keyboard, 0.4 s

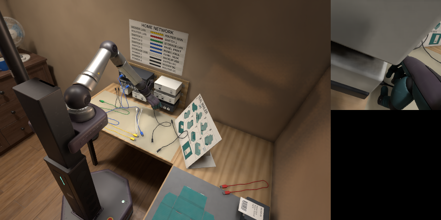R 8 941 1145, 10 97 24, 84 5 -54, 10, tips 17 29 106, 17 65 108, 7 43 74, -10 40 65, -21 39 59. Base. Camera 997, 6 64 76, 100 -9 0

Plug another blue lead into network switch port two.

> a26 r23 s54
